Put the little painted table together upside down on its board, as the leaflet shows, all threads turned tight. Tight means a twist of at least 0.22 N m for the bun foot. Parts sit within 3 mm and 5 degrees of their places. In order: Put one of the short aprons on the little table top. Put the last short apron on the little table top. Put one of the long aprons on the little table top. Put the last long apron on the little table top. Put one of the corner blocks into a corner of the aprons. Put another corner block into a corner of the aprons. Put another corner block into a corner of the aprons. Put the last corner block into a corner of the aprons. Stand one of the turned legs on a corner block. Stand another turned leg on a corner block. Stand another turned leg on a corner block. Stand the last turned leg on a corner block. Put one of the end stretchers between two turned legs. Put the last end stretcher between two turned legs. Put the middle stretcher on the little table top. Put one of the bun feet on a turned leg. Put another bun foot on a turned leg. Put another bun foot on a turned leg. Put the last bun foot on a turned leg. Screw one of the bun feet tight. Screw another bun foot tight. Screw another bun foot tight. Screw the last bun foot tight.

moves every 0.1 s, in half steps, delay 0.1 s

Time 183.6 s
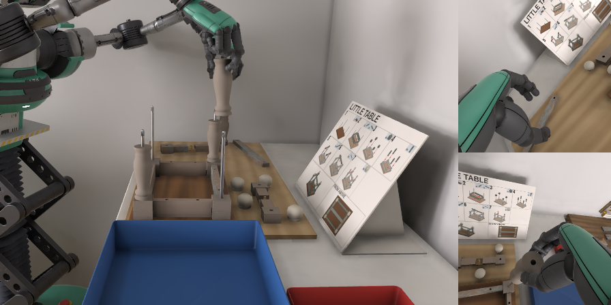C516 R498519489509597523592501460026t516523626i520565625m504563625r490540566l479539560e395507470 L498538604500600501403500525054t515488625i523419626m506419626r490460566l478461560e414510667

R499528498
hold
hold
hold
hold
hold
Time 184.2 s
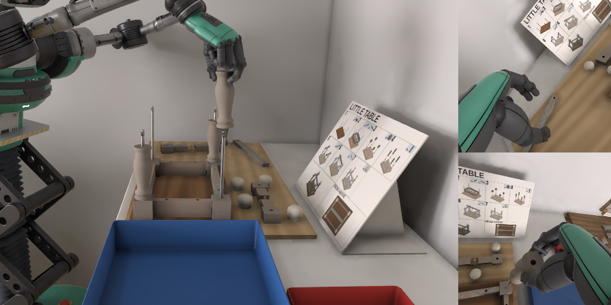C516 R499525487510597522591500459026t516523626i520565625m504563625r490540566l479539560e394510468 L498538604500600501403500525054t515488625i523419626m506419626r490460566l478461560e414510667

R501502502501500502500
R503506503503500505500
R504506505502500508500
R504506505501500506500
R502506504500500504500
R500508500
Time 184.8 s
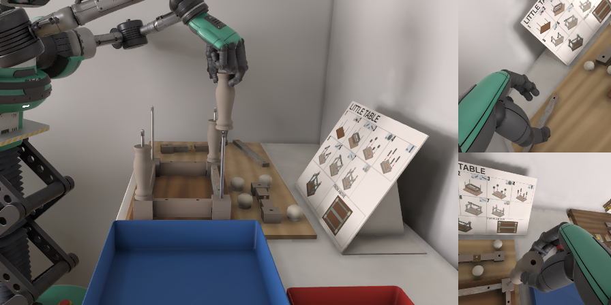C516 R500526488505597524591505460026t516523626i520565625m504563625r490540566l479539560e396509471 L498538604500600501403500525054t515488625i523419626m506419626r490460566l478461560e414510667

R499510498
R499512498
R500510500
R500508500
R498506501
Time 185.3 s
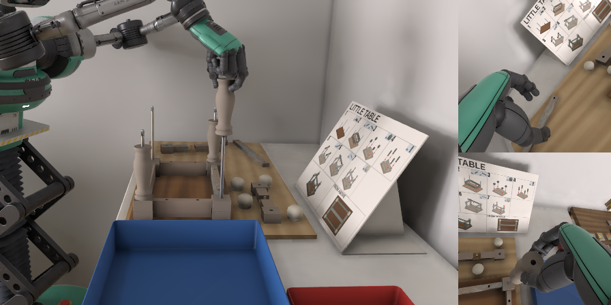C516 R500529488504597524591506460026t516523626i520565625m504563625r490540566l479539560e396510471 L498538603500600501403500525054t515488625i523419626m506419626r490460566l478461560e414510667

hold
hold
hold
R500518500
R500540500
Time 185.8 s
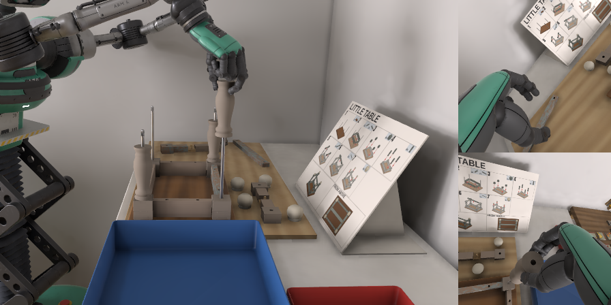C516 R500531488505597524591506459026t516523626i520565625m504563625r490540566l479539560e396511470 L498538604500600501403500525054t515488625i523419626m506419626r490460566l478461560e414510667

R499564498
R500576500502500499500
R499584498
R498586501e490536483
R500586500e490532487
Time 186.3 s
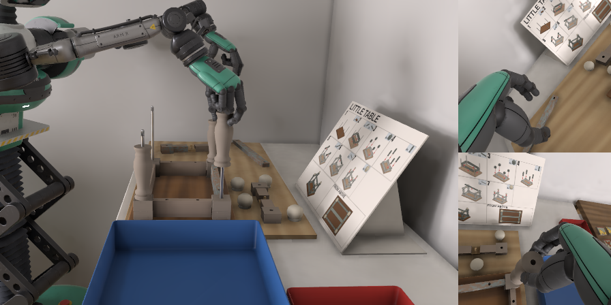C516 R500550488505597524591506459026t516523626i520565625m504563625r490540566l479539560e394520466 L498538603500600501403500525054t515488625i523419626m506419626r490460566l478461560e414510667

R500580500
R500560500
R498540501
R500522500
R500514500
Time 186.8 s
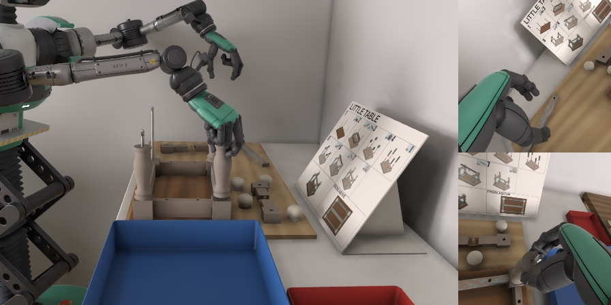C516 R500566488505597524591506459026t516523626i520565625m504563625r490540566l479539560e392527464 L498538603500600501403500525054t515488625i523419626m506419626r490460566l478461560e414510667

hold
R498500501
hold
hold
Rt499505499i501500500m500501500 L484500485
R500500500502500499500t500502500i501500500 L466500469
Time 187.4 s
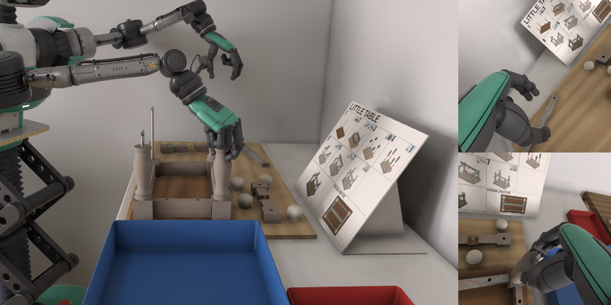C516 R500567488505597524591506459026t516523626i520565625m504563625r490540566l479539560e392528464 L498538603500600501403500525054t515488625i523419626m506419626r490460566l478461560e414510667

Rt500499500i499500500 L449498451
R500496500500500500500i499500500 L437498441
R499486498t500498500i499501500m500501500 L430500435
R497474493t500498500i500502500m500502500 L429500436
R487462482498500501500t500495499i500506500m500506500 L429498436e508486488
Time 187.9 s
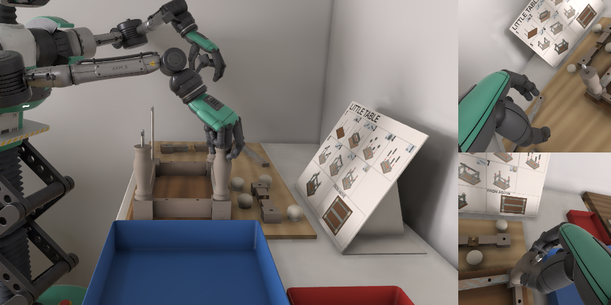C516 R500566488505597525591506459031t516520626i520568626m504565625r490540566l479539560e392528464 L482538589501600501403500525054t515488625i523419626m506419626r490460566l478461560e414510667

R475454470496502502500t500492498i502512499m501511500 L431498437e511480482
R456458452495504503500t500491499i502514500m501514500 L443500447
R436468437495504503500t499495499i502508500m501510500 L457502460
R428472430492506502500t499499500i502502500m501505500e437484439 L477498478
R426474431491506504500
